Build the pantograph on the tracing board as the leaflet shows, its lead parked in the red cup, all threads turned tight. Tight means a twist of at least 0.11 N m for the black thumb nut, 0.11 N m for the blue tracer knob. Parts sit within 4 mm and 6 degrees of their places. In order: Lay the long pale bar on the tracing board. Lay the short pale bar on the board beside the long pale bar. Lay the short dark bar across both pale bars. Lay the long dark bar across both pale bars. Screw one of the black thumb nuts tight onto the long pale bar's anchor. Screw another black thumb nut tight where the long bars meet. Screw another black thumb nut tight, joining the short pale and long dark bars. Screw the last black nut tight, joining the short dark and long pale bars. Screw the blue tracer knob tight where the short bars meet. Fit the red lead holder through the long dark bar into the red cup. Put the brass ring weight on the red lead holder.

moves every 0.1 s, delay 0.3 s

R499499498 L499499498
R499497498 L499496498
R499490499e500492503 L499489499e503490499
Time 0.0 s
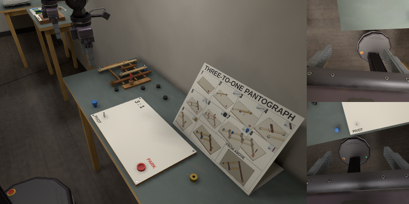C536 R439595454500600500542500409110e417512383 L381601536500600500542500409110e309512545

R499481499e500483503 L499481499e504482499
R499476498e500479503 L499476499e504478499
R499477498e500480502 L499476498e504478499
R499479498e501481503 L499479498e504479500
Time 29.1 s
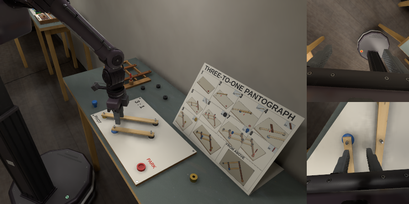C536 R463657443501600500516500599036e427527417 L304587612500600500593500462110e245499570

R490497551501492500500e523510515
R490497551500492500500e526513518
R491497551500492500500e528515522
R492497552500492501500e528516524
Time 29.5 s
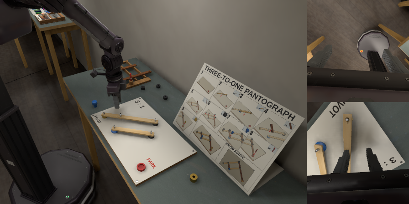C536 R459655466501600500504500600036e435530422 L304587612500600500593500462110e245499570

R493497552500493501500
R495497552500493500500
R496498552500492500500
R498497552501492500500
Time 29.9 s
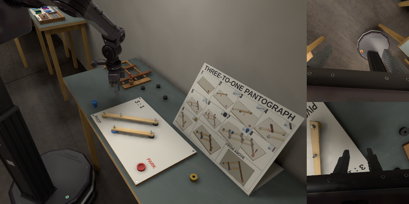C536 R456654492500600500491500600036e447536432 L304587612500600500593500462110e245499571

R499497551501492500500
R500497552500492500500
R501497552500492500500
R502497552500492500500
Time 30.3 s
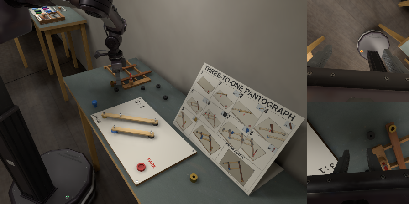C536 R455653512500600500480500598036e459542450 L304587612500600500593500462110e245499570

R504497551500492500500
R505497551500492500500
R506498551501492500500e502503550
R506499551501492499500e498503551
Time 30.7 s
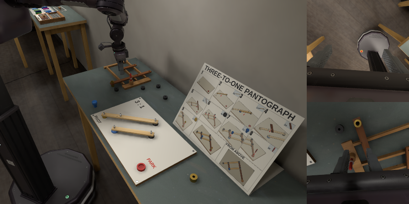C536 R457652535500600500468500595036e464546471 L304587612500600500593500462110e245499570

R507499551500492499500e494505550
R505503549500493500500e490506551
R505505542501494500500
R504506532501495500500
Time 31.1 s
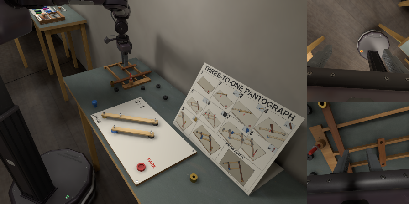C536 R460653561500600500456500590036e463548493 L304588612500600500593500462110e244499570

R502508518500497499500
R501509508
R500507501
R500504499501500500500
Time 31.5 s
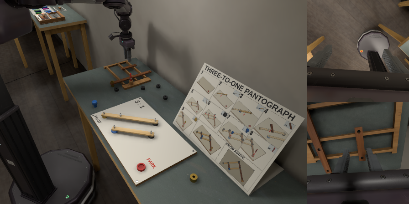C536 R462656574500600500450500587036e459551508 L304588613500600500593500462110e244499570

R499502499
hold
hold
hold
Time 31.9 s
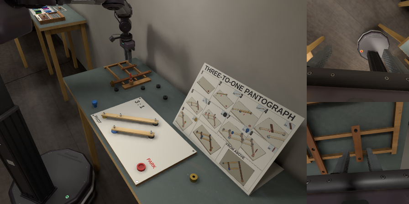C536 R462658574500600500450500587036e458552509 L304587612500600500593500462110e244499570

R499505499500498500500
R499512499500497500500
R499519498
R499521498499498500500
R499517499
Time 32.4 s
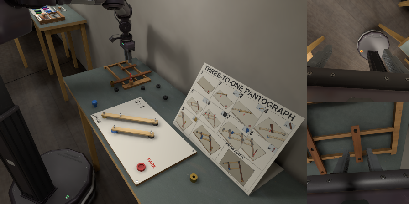C536 R462661574500600500448500585036e458553510 L304587612500600500593500462110e244499570

R500511500
R499507499
R499503498
hold
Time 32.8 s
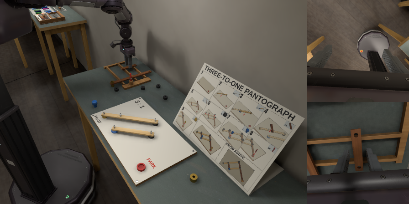C536 R462668574500600499447501584036e456557513 L304587613500600500593500462110e244499570

R500499499
R500500499500500500464
hold
R499499499
